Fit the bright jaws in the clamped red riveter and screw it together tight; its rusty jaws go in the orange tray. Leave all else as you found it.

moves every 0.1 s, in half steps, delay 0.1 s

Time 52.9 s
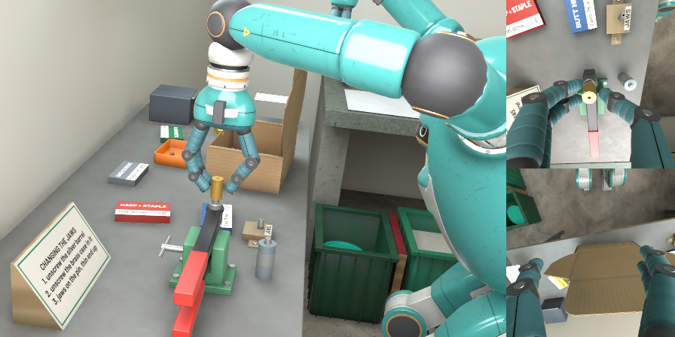C521 R550551571500600501477501403126t500425646i512574647m488574647e574508640 L496587461500600500595500469021t500520646i512481647m488482646e556530415

L498500499500604500500e499496502
L498500499499606502500
L498500499499606502500
L498502499498604499500
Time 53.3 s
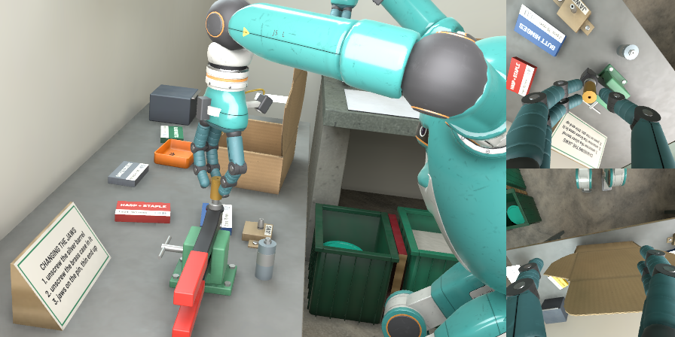C521 R550551571499600501477501403126t500425646i512574647m488574647e574508640 L496587461500600500547500412021t500520646i512481647m488482646e556530415

L498500499500604500500
L500500500500604500500
L500500500500604500500t500495500i500505500m500505500
L497500501499606502500e499494504
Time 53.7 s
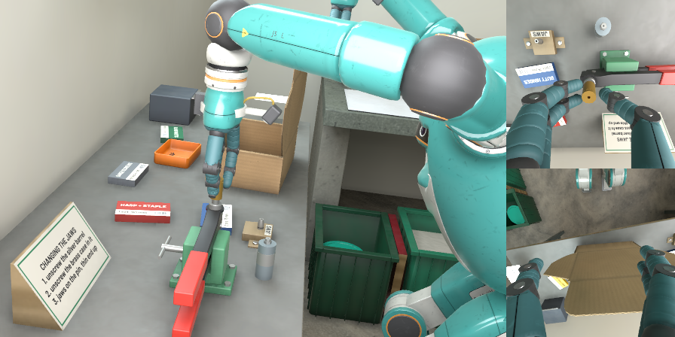C521 R550551571500600501477501403126t500425646i512574647m488574647e574508640 L495587460500600500473500404021t500520646i512481647m488482646e556531415

L497500501499582502500t500495500i500505500
L499498502500540500500t500495500i500505500m500505500
Lt500495500i500505500m500505500
L500500500500498500500t500499500i500505500m500505500
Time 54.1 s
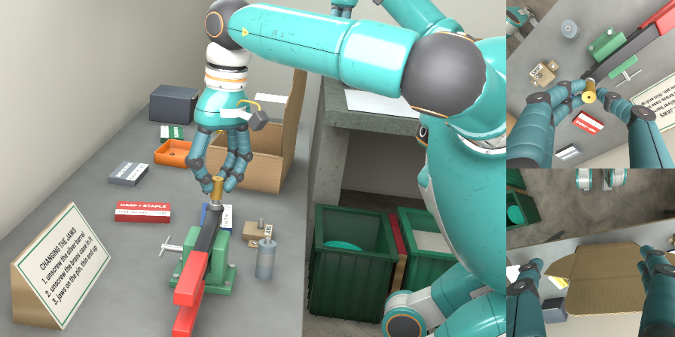C521 R550551571500600501477501403126t500425646i512574647m488574647e574508640 L495587461500600500425500433012t500515646i512486647m488486647e556530416

L500500500500472500500t500496498i500503499m500502499
L501500498500428500500t500490495i500507496m500505497
L501500498500398500500t500484493i500510495m500509496
L503500499500388500500t500484493i500511495m500510496
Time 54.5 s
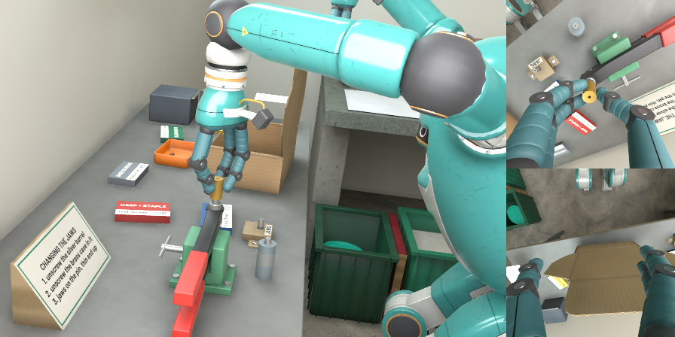C521 R550551571499600501477501403126t500425646i512574647m488574647e574508640 L495587461500600500444500417009t500514646i512488647m488488647e556530416

L502498501500386500500m500510496
L502498501500386500500i500512495
L501498503500388500500e502494501
L501498503502386501500
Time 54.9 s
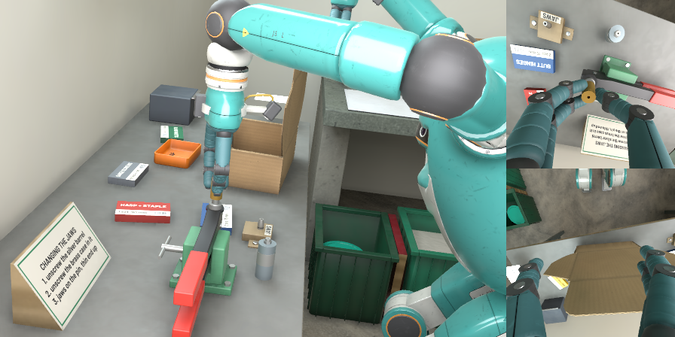C521 R550551571500600501477501403126t500425646i512574647m488574647e574508640 L496587460500600500522500403007t500513645i512488646m488489646e556531415

L501498503502386501500
L501498503502386501500
L501498504501386498500
L499496504501386498500
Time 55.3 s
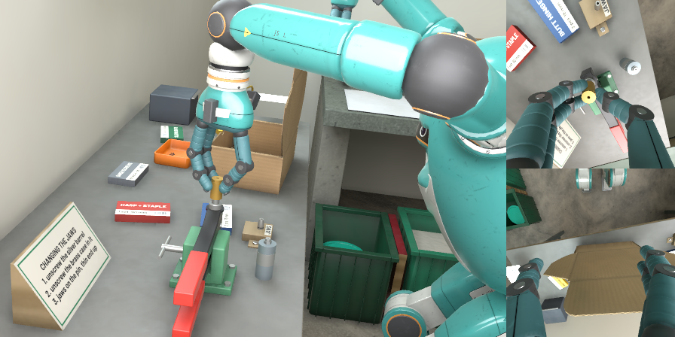C521 R550551571500600501477501403126t500425646i512574647m488574647e574508640 L496587460500600500587500451007t500513645i512488646m488489646e556530415

L499496504500388500500e499492504
L499496504500388500500
L499496504500386500500
L497496503500386500500
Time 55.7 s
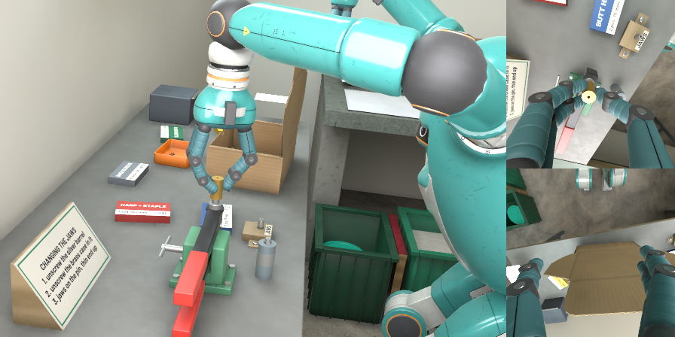C521 R550551571500600501477501403126t500425646i512574647m488574647e574508640 L496587461501600500595500531007t500513645i512488646m488489646e556529416

L497496503499386502500
L497496501499386502500
L496496501502386501500
L496496501502386501500e501492503
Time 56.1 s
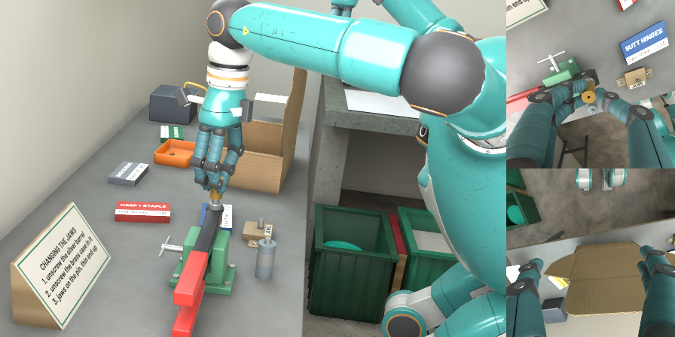C521 R550551571500600501477501403126t500425646i512574647m488574647e574508640 L496587461500600499540500592007t500513645i512488646m488489646e555530416

L496496501500386500500
L496496499500386500500
L498496499500412500500
L500498500500456500500
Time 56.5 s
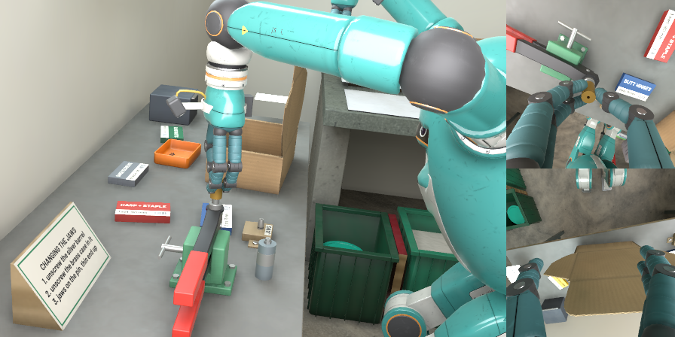C521 R550551571500600501477501403126t500425646i512574647m488574647e574508640 L495587462500600500459500591007t500513645i512488646m488489646e555529416

L500500500
hold
hold
L500484500
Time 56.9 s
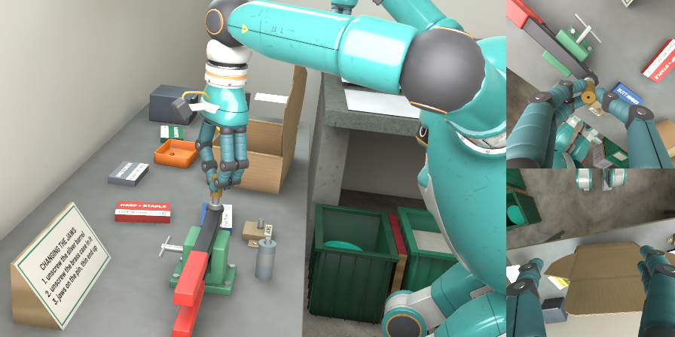C521 R550551571500600501477501403126t500425646i512574647m488574647e574508640 L495586461500600500442500582007t500513645i512488646m488489646e555529416

L500466500500502500500
L504452499500520500500
L512446502500542500500
L540456506500568500500
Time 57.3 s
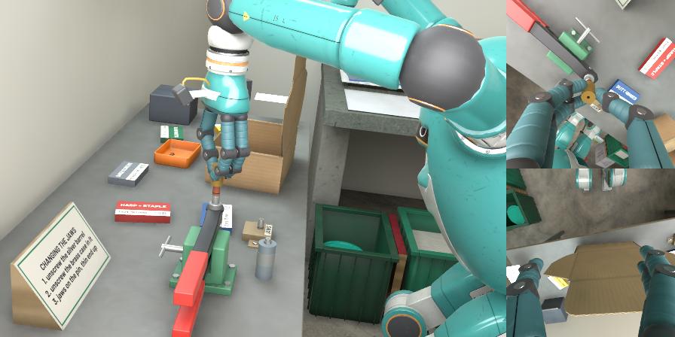C521 R550551571500600501477501403126t500425646i512574647m488574647e574508640 L495580461500600500447500585007t500513645i512488646m488489646e555528416

L565472513500586500500
L580498513498598499500
L580522513498604499500
L565548513500606500500
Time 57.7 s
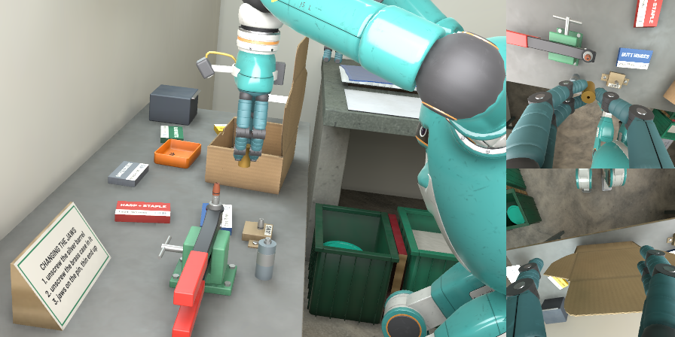C521 R550551571500600501477501403126t500425646i512574647m488574647e574508640 L507574463500600500504500600007t500513645i512488646m488489646e561530413

L544570508500604500500
L524590504498604499500
L508604501499604497500
L501608498501602498500
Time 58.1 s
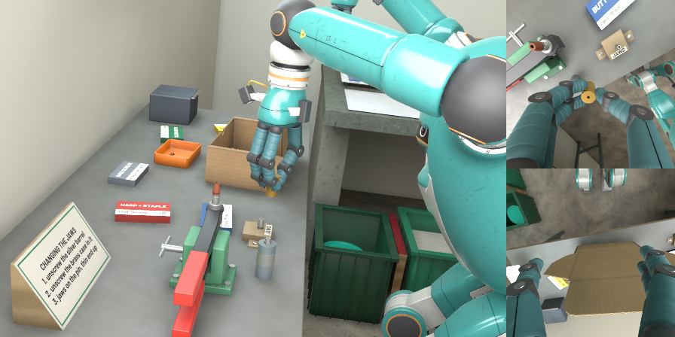C521 R550551571500600501477501403126t500425646i512574647m488574647e574508640 L518588465499600499572501569007t500513645i512488646m488489646e567534408

L499600497500594500500
L501578498499572502500
L501556498500550500500
L500536500500526500500
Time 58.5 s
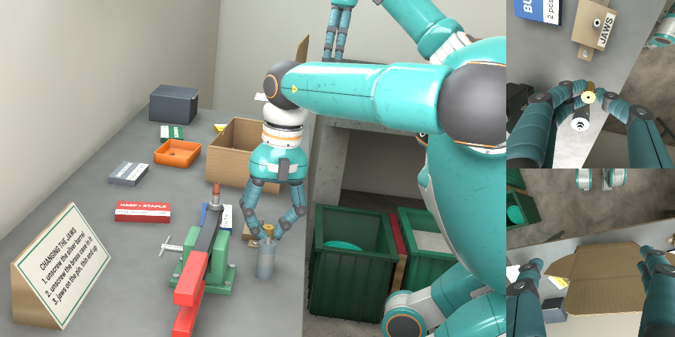C521 R550551571500600501477501403126t500425646i512574647m488574647e574508640 L518609465500600499600500510007t500513645i512488646m488489646e566536409

L498522499
L500510500
hold
hold
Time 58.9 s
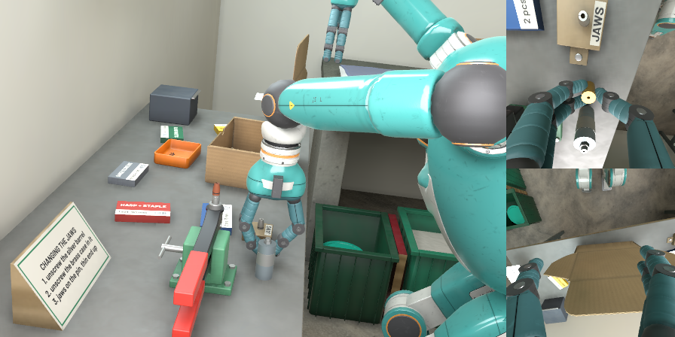C521 R550551571499600501477501403126t500425646i512574647m488574647e574508640 L518614465500600500600500498007t500513645i512488646m488489646e564536409

hold
Lt500493497i500506498m500505498
Lt500501500i500501500m500501500
L500502500500498500500t500502500i500499500m500498500
Lt500502500i500497500m500497500
L500502500500498500500t500503500i500496500m500496500
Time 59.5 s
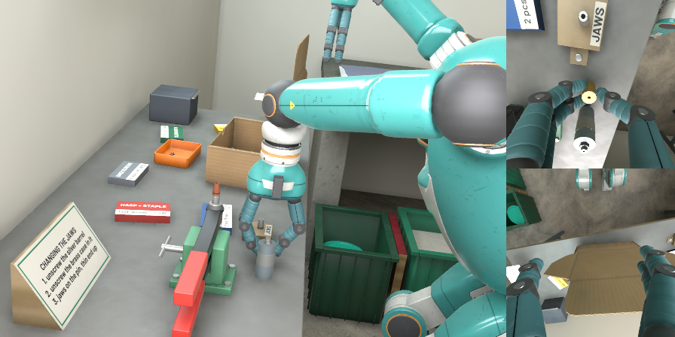C521 R550551571500600501477501403126t500425646i512574647m488574647e574508640 L518614465500600500600500499010t500515645i512487647m488488646e564536409

L500498500t500507500i500491500m500491500
L500480500500498500500t500508500i500492500m500491500
L500456500t500506500i500495500
L500430500502506501500i500498500
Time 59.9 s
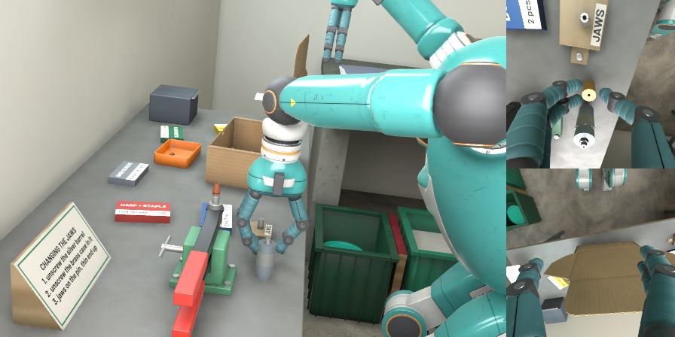C521 R550551571500600501477501403126t500425646i512574647m488574647e574508640 L518612465500600500600500500025t500522646i512479647m488480646e565536409

L501408498502514501500t500496500i500504500m500503501
L497390497502520501500t500496499i500503499m500502500
L489382496502522501500t500497500i500503500m500502500
L457396490503526503500t500497499i500502499m500502499
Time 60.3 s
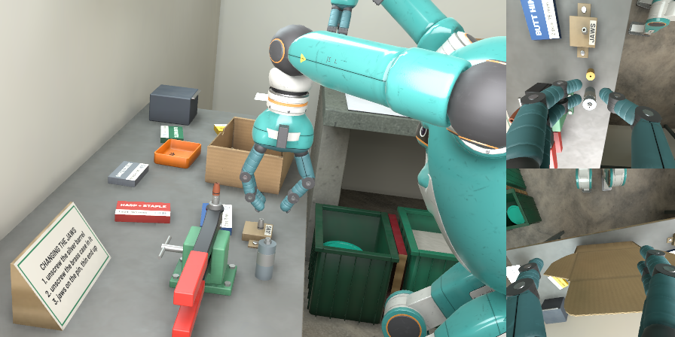C521 R550551571500600501477501403126t500425646i512574647m488574647e574508640 L518591465499600501599501489022t500520645i512481646m488480646e568535408

L426422483503528503500t500492497i500506498m500506498
L406462478501526503500t500498500i500501500m500501500
L408498479501522503500t500494498i500504499m500505499
L436534484499516502500t500502501i500499501m500499501e474492517
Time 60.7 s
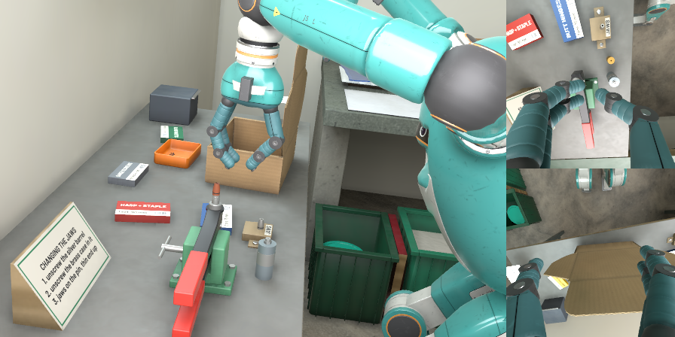C521 R550551571499600501477501403126t500425646i512574647m488574647e574508640 L502578461497600504595504470014t500515644i512484645m488484645e562532411

L467554492499512504500t500503501i500498501m500499501e492496506
L490550497i500498501
L499536497
L500518500
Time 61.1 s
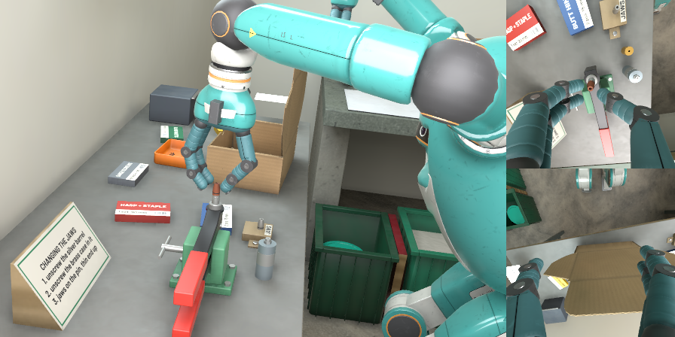C521 R550551571499600501477501403126t500425646i512574647m488574647e574508640 L495587459496600504593505463017t500518645i512483646m488483646e558531413

hold
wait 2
Lt500496500i500504500m500504500
hold
Lm500505500
